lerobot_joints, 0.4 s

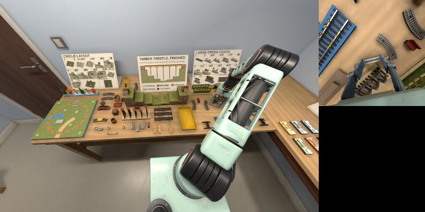R joints 42 55 8 78 -9 47 1, 504 -359 29, 0 0 -100, 54 84 0, 57. Torso joints 430. Base. Camera -5 131 699, 61 -4 -79, -6 -100 0
{"j1.pos": 42.3, "j2.pos": 55.4, "j3.pos": 8.4, "j4.pos": 77.9, "j5.pos": -9.3, "j6.pos": 47.2, "j7.pos": 1.4, "grip.pos": 42, "t1.pos": 430.1, "forward.pos": 0.0, "left.pos": 0.0, "turn_left.pos": 0.0}

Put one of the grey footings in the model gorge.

{"j1.pos": 42.4, "j2.pos": 54.2, "j3.pos": 8.5, "j4.pos": 78.1, "j5.pos": -9.1, "j6.pos": 48.3, "j7.pos": 1.2, "grip.pos": 38, "t1.pos": 430.0, "forward.pos": 0.0, "left.pos": -0.1, "turn_left.pos": 0.0}
